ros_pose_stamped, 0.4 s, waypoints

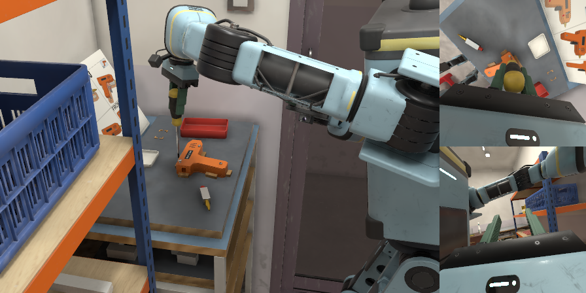R 259 10 1135, 6 87 48, 100 -9 3, 52. L 572 64 1082, 10 13 -99, 85 -53 2, 29. Base. Camera 16 989 1571, 37 -79 -49, -91 -42 0
right_pose: {position: {x: 0.2592, y: 0.0098, z: 1.1348}, orientation: {x: -0.366, y: -0.353, z: -0.641, w: 0.575}}
right_gripper: {position: 0.0519}
left_pose: {position: {x: 0.5723, y: 0.0642, z: 1.0823}, orientation: {x: -0.871, y: -0.485, z: -0.073, w: 0.032}}
left_gripper: {position: 0.0289}
base: {forward: 0.0000, left: 0.0000, turn_left: 0.000}

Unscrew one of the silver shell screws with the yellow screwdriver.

right_pose: {position: {x: 0.2593, y: 0.0097, z: 1.1343}, orientation: {x: -0.366, y: -0.352, z: -0.641, w: 0.576}}
left_pose: {position: {x: 0.5718, y: 0.0620, z: 1.0813}, orientation: {x: -0.996, y: -0.048, z: -0.075, w: -0.001}}
left_gripper: {position: 0.0000}
base: {forward: 0.0000, left: 0.0001, turn_left: 0.000}
